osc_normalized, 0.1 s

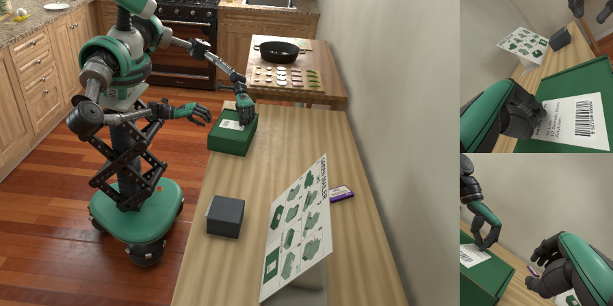R 433 -157 162, 76 13 -64, 63 11 77, 26, tips 15 26 125, 21 67 125, 4 67 125, -13 67 121, -28 70 109. L 574 -18 93, 15 -32 -94, -39 85 -35, 0, tips 14 -49 118, 24 -48 125, 3 -50 125, -13 -51 121, -28 -53 109. Base. Camera 742 -1461 935, -12 81 -57, 98 18 5

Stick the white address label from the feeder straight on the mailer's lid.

[0.000, 0.000, 0.000, 0.000, 0.000, 0.000, 0.46, 0.000, 0.000, 0.000, 0.000, 0.000, 0.000, 0.000, 0.000, 0.000, 0.000, 0.000, 0.000, 0.000, 0.000, 0.000, -0.059, 0.007, 0.030, 0.000, 0.000, 0.000, 1.00, 0.000, 0.000, 0.000, 0.000, 0.000, 0.000, 0.000, 0.000, 0.000, 0.000, 0.000, 0.000, 0.000, 0.000, 0.000, 0.000, 0.000, 0.000]
